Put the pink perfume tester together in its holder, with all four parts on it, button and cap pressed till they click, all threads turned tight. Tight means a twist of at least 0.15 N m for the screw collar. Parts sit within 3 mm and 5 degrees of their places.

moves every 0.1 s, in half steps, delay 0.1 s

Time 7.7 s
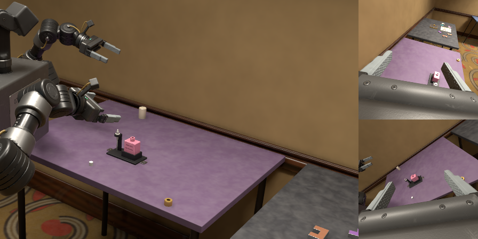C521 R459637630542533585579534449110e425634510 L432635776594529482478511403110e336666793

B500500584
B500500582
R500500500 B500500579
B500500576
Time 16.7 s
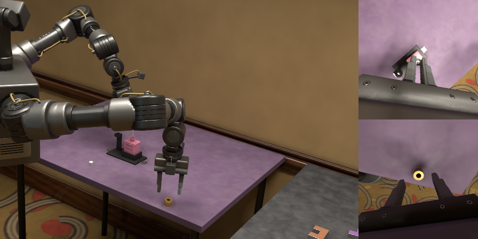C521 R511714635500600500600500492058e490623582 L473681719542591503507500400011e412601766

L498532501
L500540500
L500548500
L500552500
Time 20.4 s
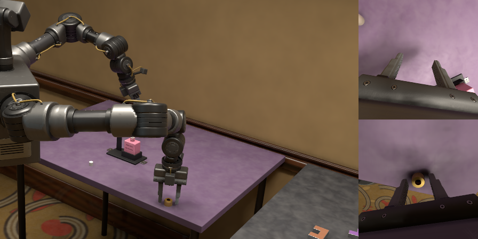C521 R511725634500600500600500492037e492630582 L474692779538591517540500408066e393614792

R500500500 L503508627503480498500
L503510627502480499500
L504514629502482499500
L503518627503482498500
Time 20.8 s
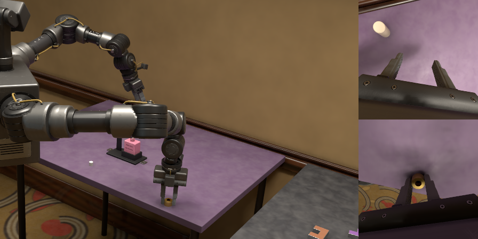C521 R511725634500600500600500492027e492630582 L474694804536591522551500414066e390618795

L503522624502480496500
L504526622502480496500
L501534606502482496500
L503540584503484498500
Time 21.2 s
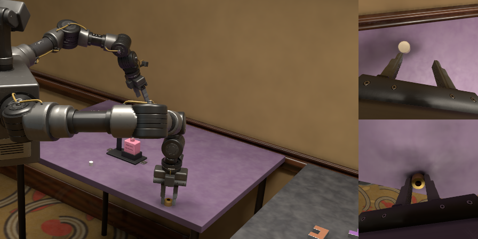C521 R511725634500600500600500492027e492630582 L475700830535590528563500422066e392625795

L503540549503488498500
L502536519503492498500
L501522502
hold
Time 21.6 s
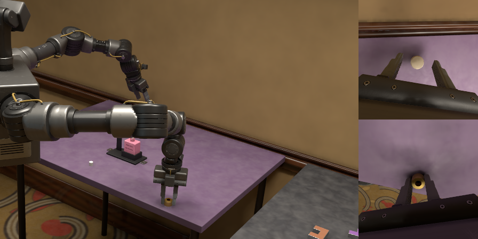C521 R511725634500600500600500492027e492630582 L475706836534589531567500426066e394630795

L500500500
hold
hold
R498478501500488500500
R496456508500474500500
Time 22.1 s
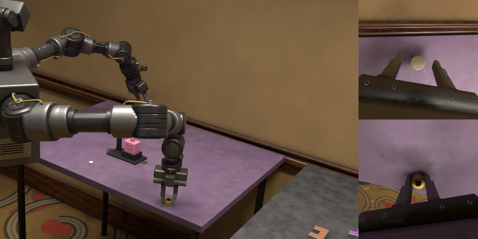C521 R511724634500600500600500494027e492630582 L475707836534589531567500426066e394630795

R488430527500454500500
R477422548500442500500
R468422573500440500500 L500500500
R462434588498444501500
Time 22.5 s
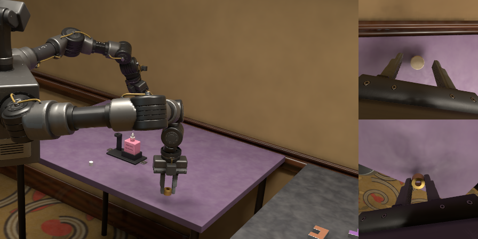C521 R508712640500600500597499523027e490620587 L475706836534589532567500426066e394630795

R458446596498448501500e493452585
R459452600500450500500
R458458602500450500500
R457462605500450500500
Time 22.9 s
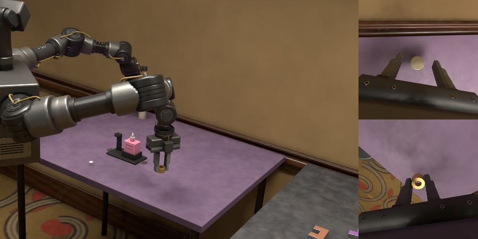C521 R499701661500600500581500558027e488612604 L475707836534589531567500426066e394630795

R455468604501450502500
R456472606501450502500
R456476606500450500500
R456478606500450500500
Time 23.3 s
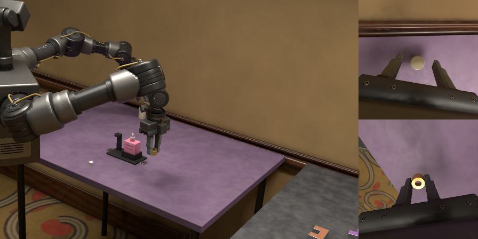C521 R491695681500600500557500582027e483608623 L475707836534589531567500426066e394630795

R454482607502450499500
R454484607502452499500
R454490607500452500500
R456494606500450500500
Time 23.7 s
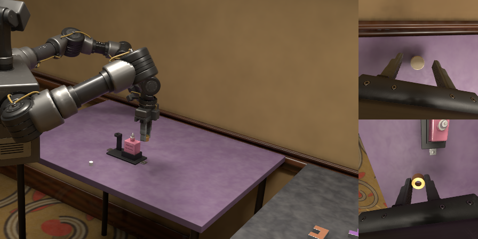C521 R483692699500600500532500595027e474606642 L475707836534589531567500426066e394630795

R458500596500450500500
R466506580502454499500
R476514554503468500500
R488518530
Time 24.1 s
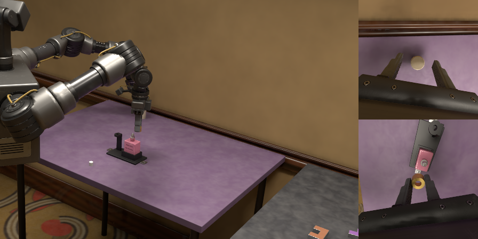C521 R475693717500600499500501600027e464607657 L475707836534589531567500426066e394630795

R496514511
R500506503
hold
hold
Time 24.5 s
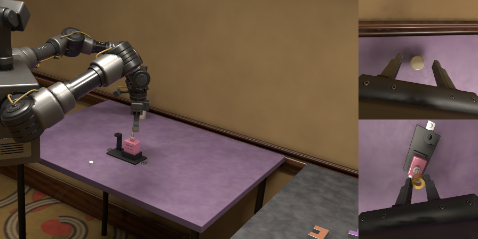C521 R474695719500600500497500600027e463609659 L475707836534589531567500426066e394630795

R493504498
R489508499
R486514498
R489518499
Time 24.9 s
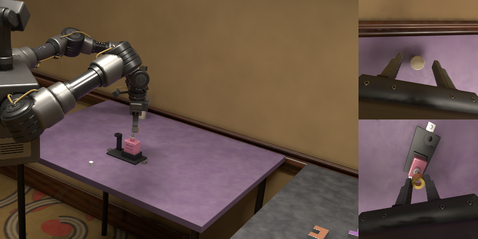C521 R473696719500600500497500600027e464609659 L475707836534589531567500426066e394630795

R493520498
R497520500
R500518500
R500518500
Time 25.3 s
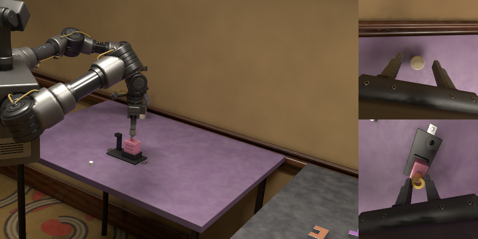C521 R472700719500600500497500600027e465611659 L475707836534589531567500426066e394630795

R500516500
R499514498
R499508498
hold
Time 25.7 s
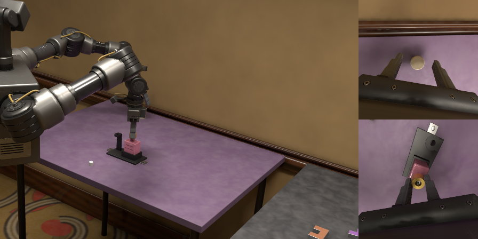C521 R472702719500600501497499600027e465613659 L475706836534589531567500426066e394630795

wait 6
R499502498
R499498498
hold
hold
R500502497
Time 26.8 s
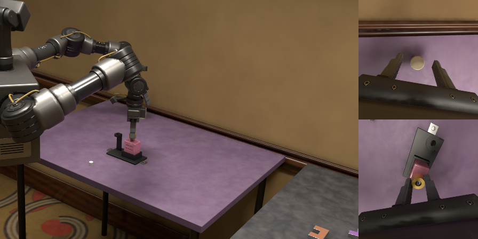C521 R472702719500600500497500600027e465613659 L475707836534589531567500426066e394630795

R502506499
hold
R500506500
hold
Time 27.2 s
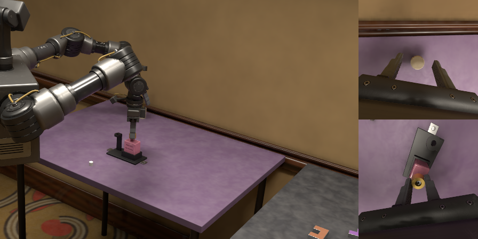C521 R471702719500600501497499600027e465613659 L475706836534589531567500426066e394630795

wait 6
R500502500
R500498500
hold
hold
R502502499
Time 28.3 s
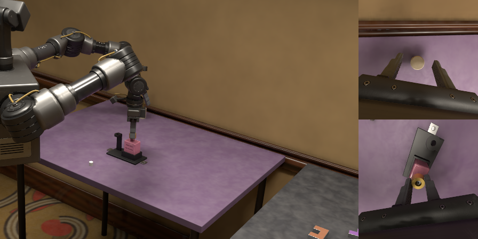C521 R472702719500600500497500600027e465612659 L475707836534589531567500426066e394630795

R502506499
hold
hold
hold
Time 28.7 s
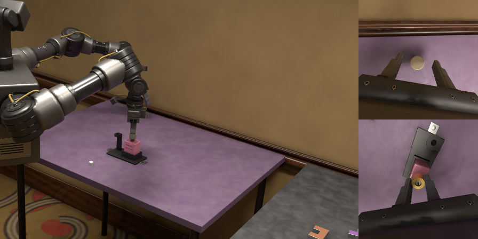C521 R472703719500600500497500600027e465613659 L475707836534589531567500426066e394630795

R499504498
R500508500500508500500
R500508500500550500500
R500504500500596500500
R500502500500626500500
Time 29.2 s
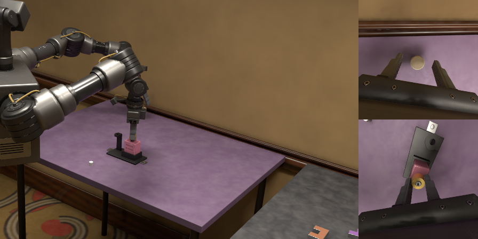C521 R472704719500600500516500599027e466616659 L475706836534589531567500426066e394630795

R500502500500636500500e507518499
R500502500500636500500e502504499
R500502500500636500500e497494500
R500502500500636500500e500500500
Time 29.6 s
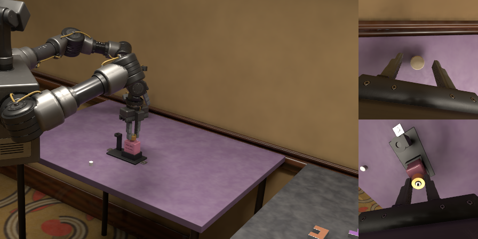C521 R472704719500600500586500551027e467617659 L475707836534589531567500426066e394630795

R500502500500636500500e500502500
R500502500500636500500e500502500
R500502500500636500500e502504499
R500502500500636500500e502502499
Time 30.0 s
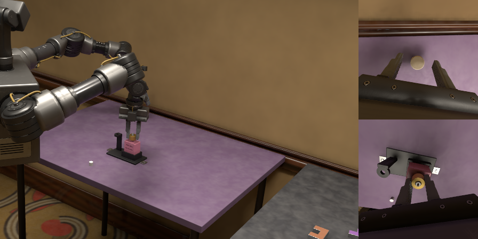C521 R472704719500600500589500455027e467617659 L475707836534589531567500426066e394630795

R500502500500636500500e502502499
R500502500500634500500e499496498
R500502500500636500500e502502499
R500502500500638500500e502504499
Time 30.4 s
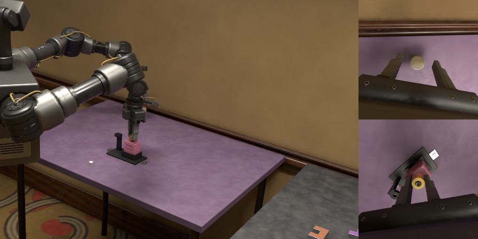C521 R472704719500600500520500402027e467617659 L475707836534589531567500426066e394630795

R500502500500636500500e502502499
R500502500500636500500e500500500
R500502500500634500500e502504499
R500502500500636500500e502504499
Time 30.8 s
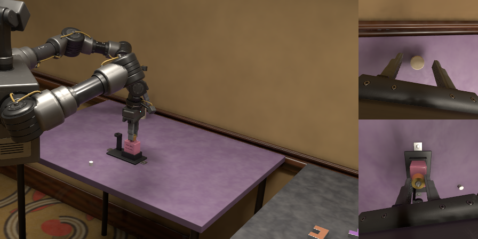C521 R472704719500600500445500416027e467618659 L475706836534589531567500426066e394630795

R500502500500636500500e499496498
R500502500500636500500e500498500
R500502500500636500500e502502499
R500502500500636500500e501506502
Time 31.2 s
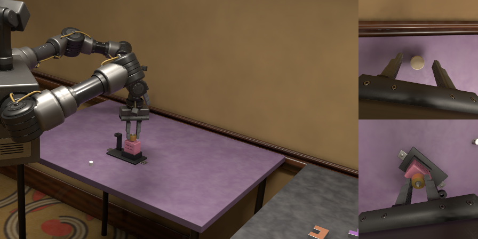C521 R472704719500600500401500490027e467618659 L475706836534589531567500426066e394630795

R500502500500632500500
R500502500500608500500e506514501
R500502500500578500510
R500502500500544500508e500500500
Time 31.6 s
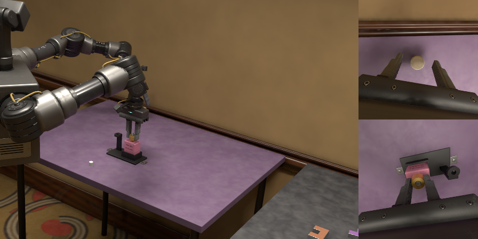C521 R472704719500600500423500564027e468620659 L475706836534589531567500426066e394630795

hold
hold
R499500498500492500500
R499500498500452500500
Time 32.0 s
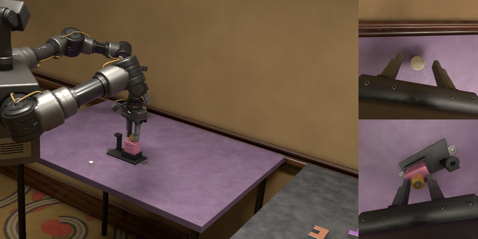C521 R472704719500600500431500572037e468619659 L475707836534589531567500426066e394630795

R500500500500408500500
R500498500500378500500e484468502
R500498500500372500500
R499498498500370500500
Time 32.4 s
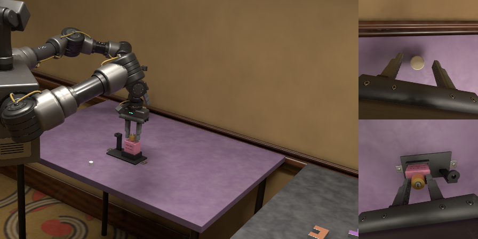C521 R472704719500600500402500522035e466615660 L475707836534589531567500426066e394630795

R500500500500370500500
R500500500500370500500
R500500500500370500500e490484503
R500498500500370500500e497494500
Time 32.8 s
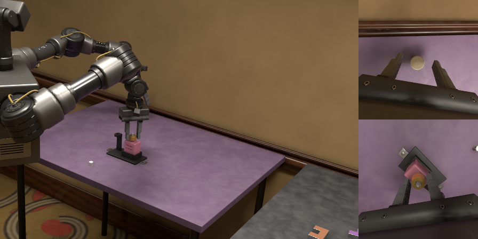C521 R472704719500600500419500441035e463610660 L475707836534589531567500426066e394630795

R499500498500370500500e502500499
R502500499500370500500e500498497
R502500499500370500500e500498497
R500500500500370500500e502502499
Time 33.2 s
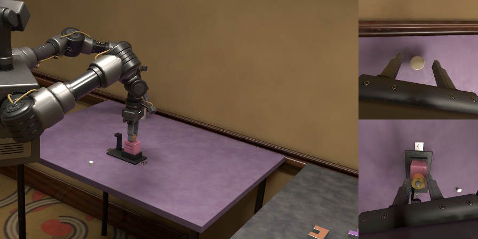C521 R472704719500600500492500400035e463610660 L475707836534589531567500426066e394630795

R497500500500370500500
R500500500500370500500e500500500
R500500500500368500500e503502498
R500500500500370500500e503504498
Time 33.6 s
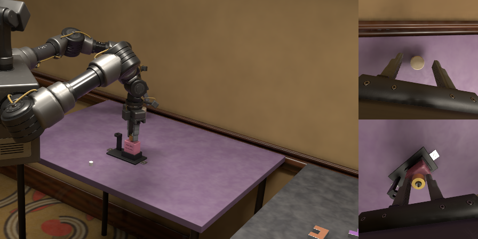C521 R472704719500600500570500429035e463610660 L475707836534589531567500426066e394630795

R502500499500370500500e500498500
R500500500500370500500e500500500
R500498500500370500500e502500499
R499500498500370500500e502500499
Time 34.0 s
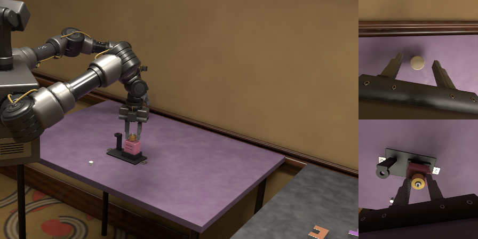C521 R472704719500600500599500517035e463610660 L475707836534589531567500426066e394630795

R500500500500374500500e502500499
R500500500500394500500
R500500500500424500484e497498500
R499498498500458500500
